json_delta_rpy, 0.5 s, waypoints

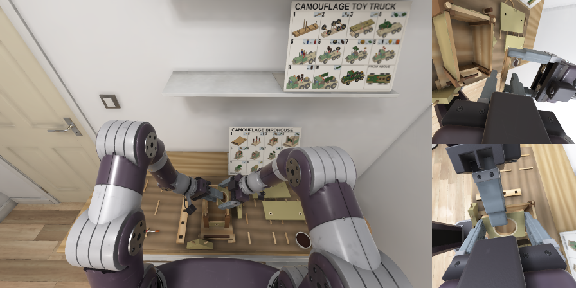R 385 -18 230, 9 67 -74, 99 1 13, 82. L 377 4 236, 9 -74 -67, -9 -67 73, 30. Base. Camera 25 1 867, 73 1 -69, 2 -100 0

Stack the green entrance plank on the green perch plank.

{"right": {"position": {"x": -0.2, "y": 0.1, "z": 0.1}, "grip": 0.76}, "left": {"position": {"x": 0.9, "y": -5.8, "z": -4.8}, "rotation": {"roll": 0.0, "pitch": 0.1, "yaw": 0.0}, "grip": 0.00}, "base": {"forward": -0.1, "left": 0.0, "turn_left": 0.0}}
